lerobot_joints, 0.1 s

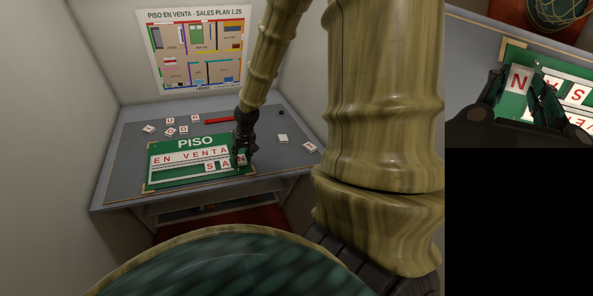R joints 146 11 -7 134 -27 -13 28, 518 -311 60, 0 -1 -100, 23 97 -1, 44. Torso joints 631. Head -25 48. Camera 122 -34 648, 61 -28 -74, -42 -91 0
{"j1.pos": 146.4, "j2.pos": 10.9, "j3.pos": -6.7, "j4.pos": 133.9, "j5.pos": -26.6, "j6.pos": -12.6, "j7.pos": 27.6, "grip.pos": 39, "t1.pos": 631.3, "pan.pos": -25.0, "tilt.pos": 48.0}

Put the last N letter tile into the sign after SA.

{"j1.pos": 147.6, "j2.pos": 11.0, "j3.pos": -6.3, "j4.pos": 133.8, "j5.pos": -26.3, "j6.pos": -14.2, "j7.pos": 27.4, "grip.pos": 36, "t1.pos": 631.2, "pan.pos": -24.9, "tilt.pos": 48.0}
